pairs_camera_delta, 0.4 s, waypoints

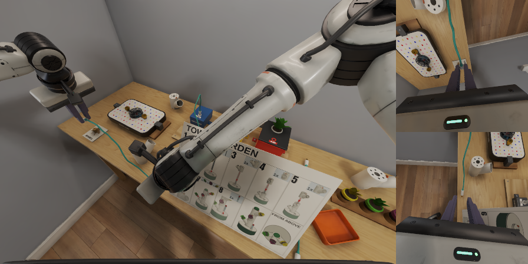R -138 153 468, -40 34 85, 61 -59 53, 31. L -419 -54 526, -32 45 83, -56 62 -55, 12. Base. Head 0 49. Camera 584, 0 -66 -75

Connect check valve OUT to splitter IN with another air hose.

R: position x=-9 y=+7 z=+19 rotation rx=+0.0 ry=-0.1 rz=+0.0 | L: position x=+64 y=-13 z=-57 rotation rx=-9.1 ry=+11.3 rz=-6.2 grip=-12 | base forward=+0 left=+0 turn_left=+0.0
